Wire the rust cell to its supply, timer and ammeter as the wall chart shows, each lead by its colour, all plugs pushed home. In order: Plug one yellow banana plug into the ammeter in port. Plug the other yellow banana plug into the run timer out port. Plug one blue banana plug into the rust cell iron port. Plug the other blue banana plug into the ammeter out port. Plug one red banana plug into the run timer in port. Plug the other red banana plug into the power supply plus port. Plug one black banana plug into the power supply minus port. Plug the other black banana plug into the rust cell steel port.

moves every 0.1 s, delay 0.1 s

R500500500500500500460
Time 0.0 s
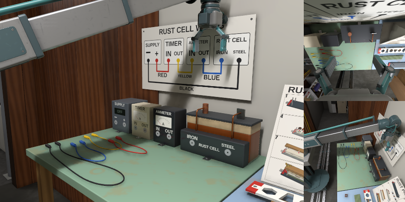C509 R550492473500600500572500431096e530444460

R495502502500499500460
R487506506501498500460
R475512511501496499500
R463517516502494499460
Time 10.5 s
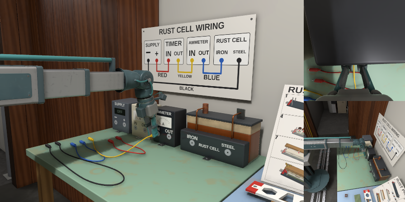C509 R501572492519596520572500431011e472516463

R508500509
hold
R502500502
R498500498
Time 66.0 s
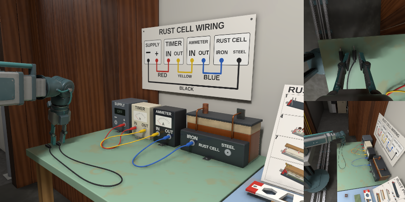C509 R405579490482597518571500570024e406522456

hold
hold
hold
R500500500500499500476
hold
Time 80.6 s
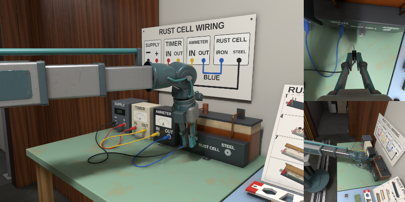C509 R533565441516596523580501440011e498510419

R560514478500510499500
R548515490
R534515499
R520511503
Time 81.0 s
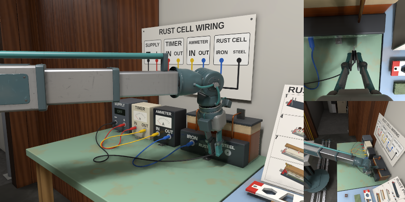C509 R551569435519596521572501431011e515514414

hold
hold
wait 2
R502500503
R504500505
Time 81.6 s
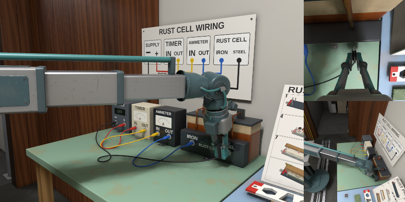C509 R554571435520596521572500431011e520516415

R507500508
R508500509
R509500510
R509500510
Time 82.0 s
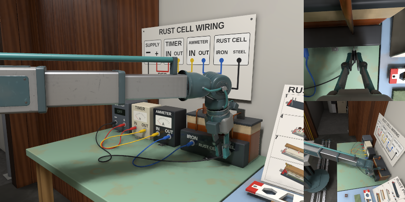C509 R556571437520596521572500431011e521516417

R510500511
R510500511
R509500510
hold
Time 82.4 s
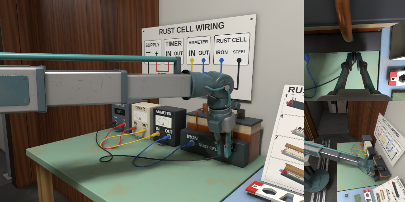C509 R558571439519596520572500431011e524516419

R502501502
R499501499
R498501498
hold
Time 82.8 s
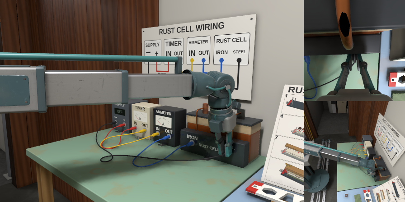C509 R558571440519596520572500431011e524516419

R498500499500500500500
R498500499
hold
hold
R498500499499500501513
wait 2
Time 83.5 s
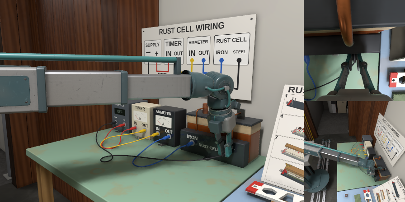C509 R558571440520596521572500431011e524516419

R498500499500500500500
hold
R500500500
hold
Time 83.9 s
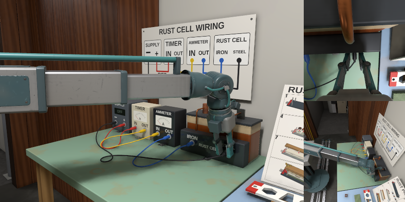C509 R558571439520596520572500431024e523516419

hold
R498493498
R496484495500500500540
R490473490500500500540
R485466484500500500540
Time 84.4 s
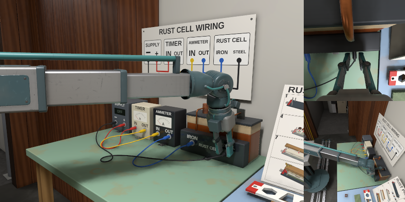C509 R558570439520596521572500431024e523515418

R477462475500500500540
R471461468500500500540
R466462463500500500538
R464465462
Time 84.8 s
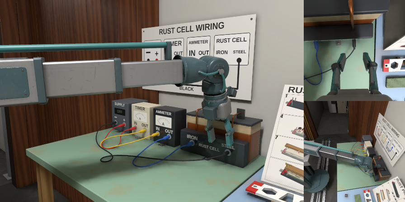C509 R551558432520596521572500431055e516505412

R466470464
R470474468
R476480474
R482485481
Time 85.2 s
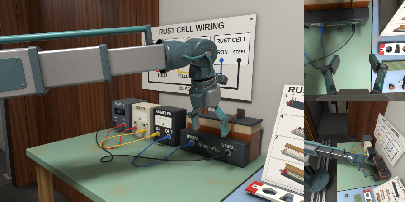C509 R540548421520596521572500431080e505496402

R489491488
hold
R498498498
hold
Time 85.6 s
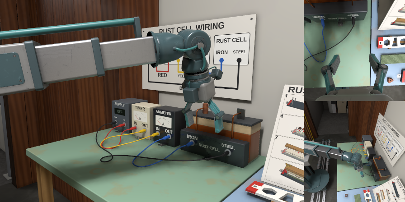C509 R536544416520596521572500431080e501493397

hold
hold
hold
hold
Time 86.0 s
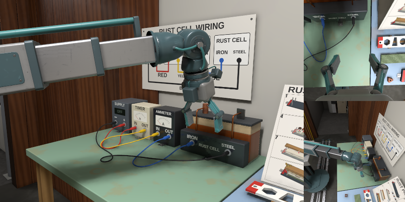C509 R536544416520596521572500431080e500493397

hold
hold
hold
hold
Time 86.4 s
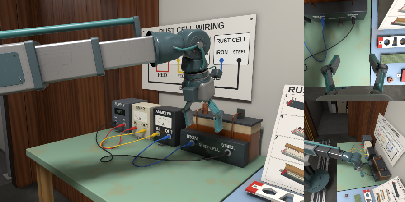C509 R536544416520596521572500431080e500493397

done
